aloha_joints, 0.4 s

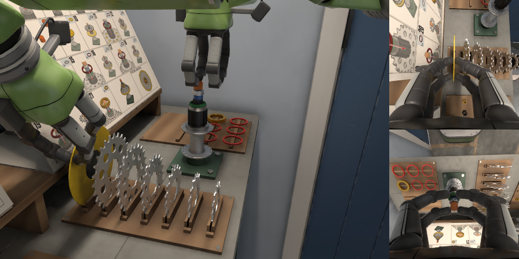R joints -17 -5 59 61 116 152 43, 500 -72 150, 0 0 -100, 0 100 0, 9, tips 18 -14 130, 18 11 130, -18 13 130, -18 -14 130. L joints 5 30 37 21 68 -111 31, 637 108 107, 0 -53 -85, -100 0 0, 0, tips 18 7 147, 18 -8 147, -18 -8 147, -18 7 147. Torso joints 786. Base. Camera 397 435 300, 22 -89 -41, -97 -24 2
[0.079, 0.523, 0.643, 0.375, 1.186, -1.935, 0.542, 0.00, 0.018, 0.007, 0.147, 0.018, -0.008, 0.147, -0.018, -0.008, 0.147, -0.018, 0.007, 0.147, -0.293, -0.082, 1.022, 1.060, 2.026, 2.657, 0.754, 0.07, 0.018, -0.014, 0.130, 0.018, 0.011, 0.130, -0.018, 0.013, 0.130, -0.018, -0.014, 0.130, 0.786, 0.000, 0.000, 0.000]

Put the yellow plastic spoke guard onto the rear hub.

[0.078, 0.520, 0.646, 0.376, 1.186, -1.936, 0.545, 0.00, 0.018, -0.015, 0.134, 0.018, 0.022, 0.127, -0.018, 0.023, 0.127, -0.018, -0.022, 0.127, -0.295, -0.101, 1.078, 1.038, 1.991, 2.698, 0.721, 0.08, 0.018, -0.009, 0.131, 0.018, 0.010, 0.131, -0.018, 0.010, 0.131, -0.018, -0.011, 0.131, 0.786, 0.000, 0.000, -0.001]
